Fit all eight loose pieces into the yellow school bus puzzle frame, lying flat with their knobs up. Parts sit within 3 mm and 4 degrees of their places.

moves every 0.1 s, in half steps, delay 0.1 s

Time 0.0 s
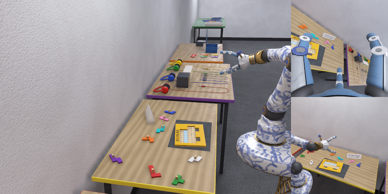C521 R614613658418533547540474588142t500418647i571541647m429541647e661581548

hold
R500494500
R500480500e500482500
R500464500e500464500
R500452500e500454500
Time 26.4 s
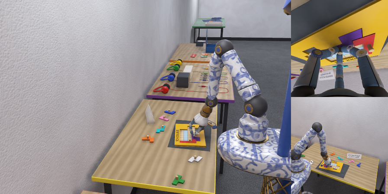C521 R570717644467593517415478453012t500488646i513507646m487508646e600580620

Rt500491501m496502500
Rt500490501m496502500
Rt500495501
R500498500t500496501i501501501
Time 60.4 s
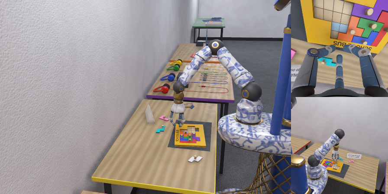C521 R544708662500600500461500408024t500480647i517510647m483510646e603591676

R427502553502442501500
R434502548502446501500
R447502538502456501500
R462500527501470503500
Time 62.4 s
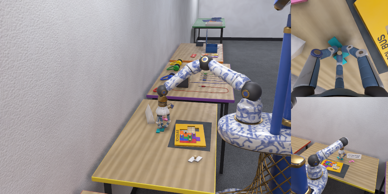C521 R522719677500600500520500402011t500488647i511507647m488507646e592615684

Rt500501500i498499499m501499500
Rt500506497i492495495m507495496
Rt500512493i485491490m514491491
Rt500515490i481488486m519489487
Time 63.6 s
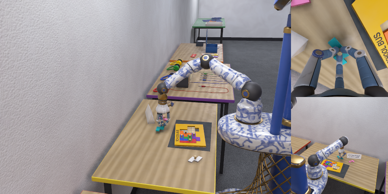C521 R523712677500600500518500402006t500490646i509505646m489506646e594610683

R532428487500532500500
R549438478498550499500
R559456473498560499500e544436484
R562476472498562499500
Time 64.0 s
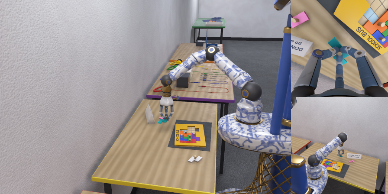C521 R530700673499600500492500400006t500490646i509505646m489506646e600599681

R563490471499564497500
R563496471499562497500
R562500472498562499500
R561500474498562499500
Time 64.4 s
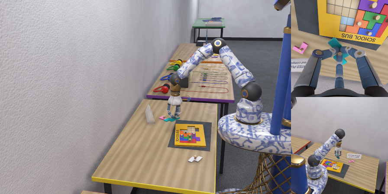C521 R544698667500600500448500415006t500490646i509505646m489506646e607587675

R560502472498562499500
R560506472498562499500
R559514473499560497500e513474469
R557524474499556497500e505482474
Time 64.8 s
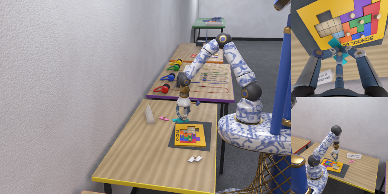C521 R559699661500600500412500452006t500490646i509505646m489506646e613576666

R541534481500542500500e490494483
R528540486500528500500t500513493m519491488
R517532492498516499500
R506520496
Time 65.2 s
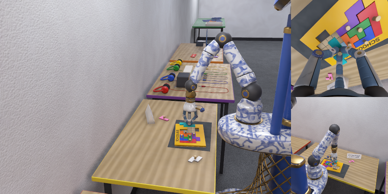C521 R565706657500600500404500473006t500490646i509505646m489506646e611576663

R502508501
hold
R500500500
hold
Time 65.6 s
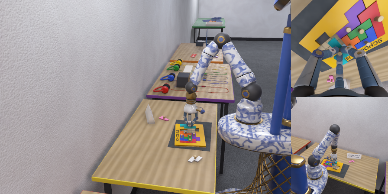C521 R565708657500600500403500474006t500490646i509505646m490506646e609577664

R498502499501500498500
R498514499501504494500
R499526497500508491500
R499528497
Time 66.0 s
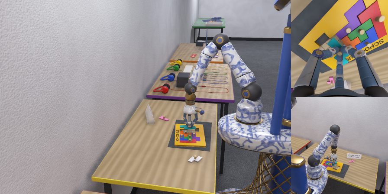C521 R565710657503600500403502476006t500490646i509505646m490507646e607578664

R501524498
R501518498
R500512500i481491488m518489488
R497508501
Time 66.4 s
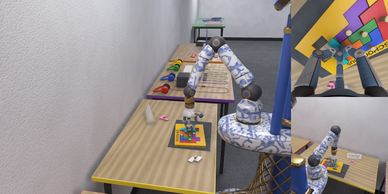C521 R565715657504600499403504478006t500490646i509505646m490507646e602582665

R496504500
R497504501501500507500
R502506501503500514500
R505506498
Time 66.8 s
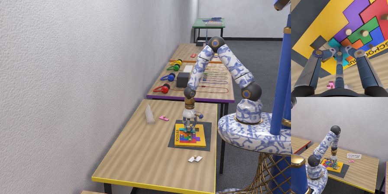C521 R565716657501600500403501478005t500490646i509505646m490506645e601582664

R503504497
R500506500
R500506500
hold
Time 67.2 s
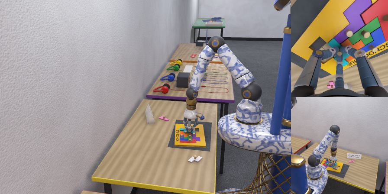C521 R565717657498600501403498478005t500490646i509505646m490506645e601581662

Ri481492488m517489488
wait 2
R500496500
R500488500
R500482500
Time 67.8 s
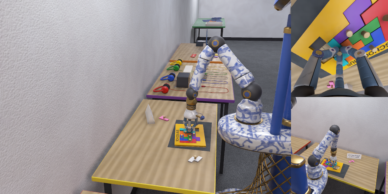C521 R565717657498600501403498478005t500490646i509505646m490506645e601581662

R502480501
hold
R500496500
hold
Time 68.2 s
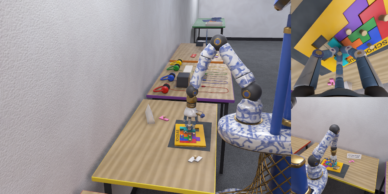C521 R565714657498600501403498478005t500490646i509505646m490506645e604579662

hold
R497500501497504488500
R497500503495508476500
R497502501495506482500
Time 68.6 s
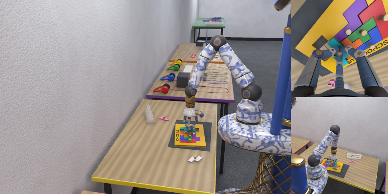C521 R565714657506600499402506481005t500490646i509505646m490506645e603582665

R498506499
R501510498
R500512500
R497508501
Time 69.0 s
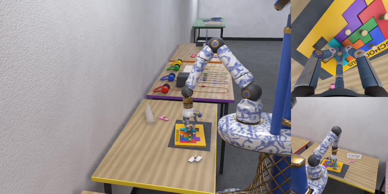C521 R565715657509600497402509481005t500490646i509505646m490506645e601584667

R496502500502500501500
R498502499501500507500
R503506499503500514500
R504506502
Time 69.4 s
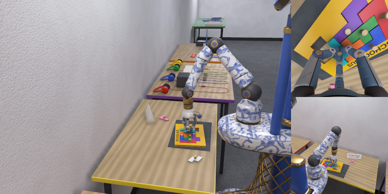C521 R565716657506600498402505481005t500490646i509505646m490506645e601584666

R502504501500500504500
R500504500
R500506500
hold
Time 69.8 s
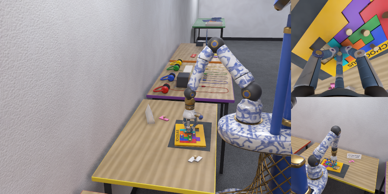C521 R565717657502600498402502482005t500490646i509505646m490506645e601583665

hold
Rt500510495i486494492m513492492
Rt500504499i495498498m505497498
Rt500499500i501500500m499500500
Rt500499500i501501500m499501500
Rt500498499i501501499m499501499
Rt500498499i502501499m498501499
Rt500493500i506503500m495503500
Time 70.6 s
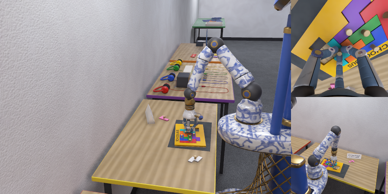C521 R565718657502600498402502482011t500487646i511506646m487507645e600583665

Rt500493501i506504501m494504501
Rm496503502
Rt500496500m499501501
R500498500i502501500
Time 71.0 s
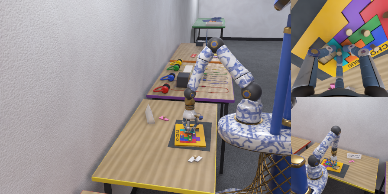C521 R565718657502600499402502481023t500480647i516510646m483510646e600583665

R500484500t500499500m499500501
R498466504
R487456520
R473458543e533496525
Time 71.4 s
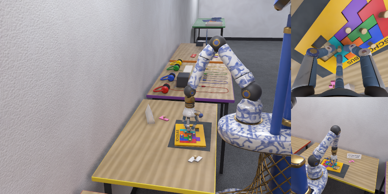C521 R564713658502600499402502481025t500479646i518510646m482510647e603581664

R457474564e519514537
R448488580500498500500e505530544
R443496586502498501500e496538544
R445498587
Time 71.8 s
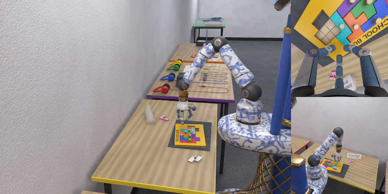C521 R555708672502600498402502481025t500479647i518510646m482510647e607583671

R443500586501498503500
R442502588
R442502588
R444500585504498502500
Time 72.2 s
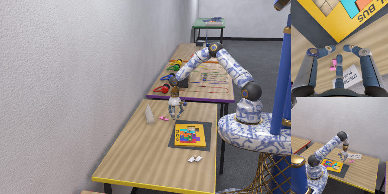C521 R543708691502600498402501480025t500479647i518510646m482510647e605593680

R445500581
R450502576503500503500
R457502564503500503500
R465500550
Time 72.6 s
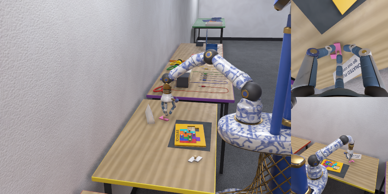C521 R532708708501600499402500479025t500479647i518510646m482510647e599605685

R477500534
R488500519
R494500508
hold
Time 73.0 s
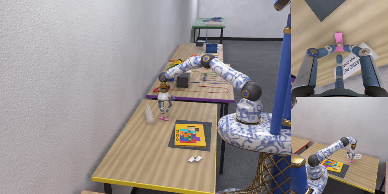C521 R527708714500600499402500479025t500479647i518510646m482510647e596612686

R500500500
hold
R500502500
R500518500
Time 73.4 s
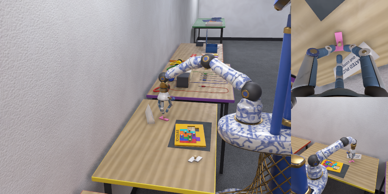C521 R527708714500600500402500479025t500479647i518510646m482510647e596612686

R500536500
R498542499
R498538499t500503500i498499500m503498499
R501528498t500505500i496498500m505497499
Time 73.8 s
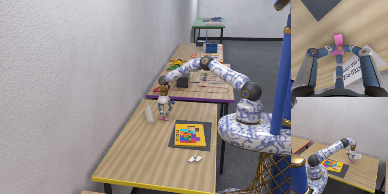C521 R527716714500600500402500479024t500480647i518510646m482510647e594617687

R502518501t500505500m505497500
Rt500505500i496498500m504498500
R500502500t500505500i496498500m504498500
Rt500505500i496498500m505498500
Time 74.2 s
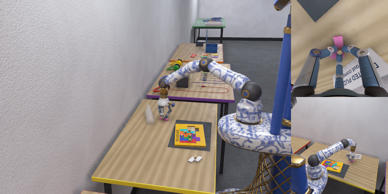C521 R527719714500600500402500479014t500485647i514508646m487507647e593618687

Rt500505500i496498500m505498500
Rt500503500i498499500m505497500
Rt500505497i493496496m506496496
Rt500510494i486492491m513492491
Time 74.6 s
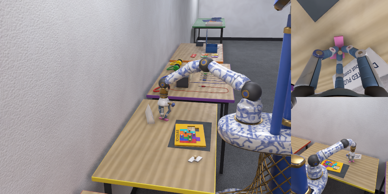C521 R527719714500600500402500479008t500489647i512507647m490506648e593618687

hold
hold
hold
R500482500t500510495m513493492
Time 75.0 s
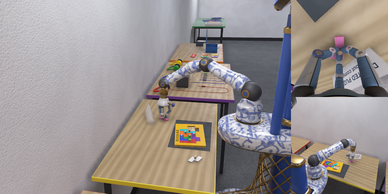C521 R527719714500600500402500479006t500490646i510506646m491505646e593618687

R501462498i487492492m514493491
R504440495500498500500t500510494e518466499
R511426490500496500500t500511494i486491492
R529426469500488500500i486491491m514493491
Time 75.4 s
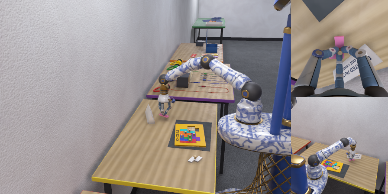C521 R528710713500600500402500478006t500490646i511506646m491505646e595614687

R545436447500482500500t500512493i484490489m516492489
R557458433498476499500t500513492i483489488m518491488
R565480426498474499500
R569492421498472499500t500513493
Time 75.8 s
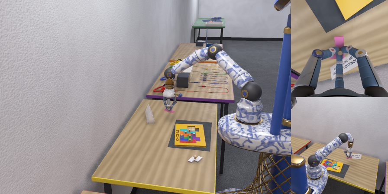C521 R539698700499600501407500462005t500490646i510506646m491505646e607594682

R570496419498472499500i483490489e545448480
R570500419498472499500
R572500420499470497500
R571500417499470497500
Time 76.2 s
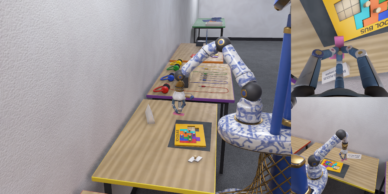C521 R552698685499600501416500446006t500490646i510506646m491505646e614585678

R570504419498472499500
R566514424498474499500
R557524433498476499500
R541536450498482499500
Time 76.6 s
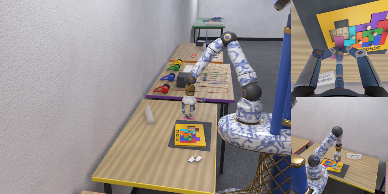C521 R568700667499600501430500429006t500490646i510506646m491505646e620575669

R527542468498488499500e483514510
R513534486e483516514
R504522495e485512509
Re492506503
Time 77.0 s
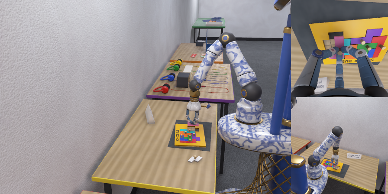C521 R572707663500600500433500425006t500490646i510506646m491505646e618577670

R500502500
hold
hold
R500516500498500488500
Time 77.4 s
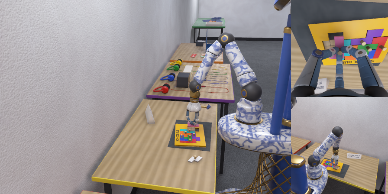C521 R572708663500600500433500425006t500490646i510506646m491505646e617578671

R497532501497500481500
R497532503497500486500
R499524502
R500518500
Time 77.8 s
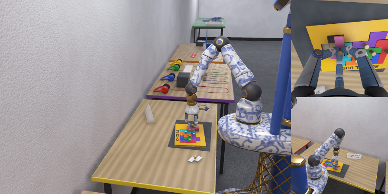C521 R572713664509600498433505425006t500490646i510506646m491505646e611584675

R500514500
R498508499
R496504500501500503500
R499502502502500510500
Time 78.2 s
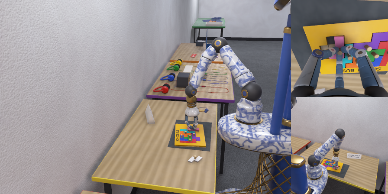C521 R571716664508600499433505425006t500490646i510506646m491505646e609586675

R504502500503500519500
R504502495503500514500
R503504493
R502506496
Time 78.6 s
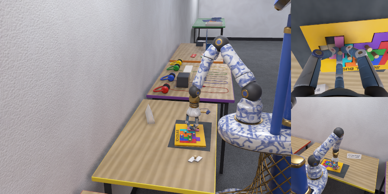C521 R572717663500600500433500425006t500490646i510506646m491505646e610583673

R500506500
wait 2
Rt500510495i487492492m513493492
Rt500503499i495497498m505498498
Rt500499500i501500500m499500500
Rt500499500i501501500m499501500
Rt500498500i501501500m499501500
Rt500498500i502501500m498501500
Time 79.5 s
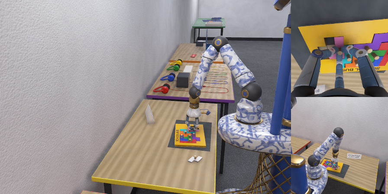C521 R572718663500600500433500426010t500488646i512507646m489506646e608583672

Rt500494500i505503500m494503500
Rt500494500i506503500m494504500
Rt500495500i503502500
Rt500497500
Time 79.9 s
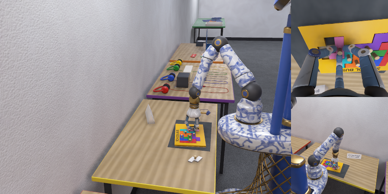C521 R572718663500600500433500426022t500482646i517510646m484509646e608583672

R500496500
R500482500
R500466496
R491458474
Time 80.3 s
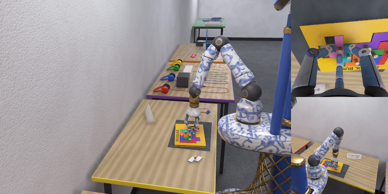C521 R572715663500600500433500426023t500480646i517510646m483510646e610582672

R483460449500502500500
R474470423498504499500i501500500
R471484407498504499500
R471496400500504500500
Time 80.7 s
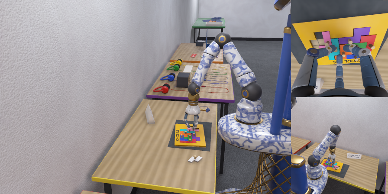C521 R568708650500600500432500427024t500480646i517510646m483510646e610577665

R475500398500504500500e454502454
R480500395498504499500
R482500396498504499500
R484500395497504501500
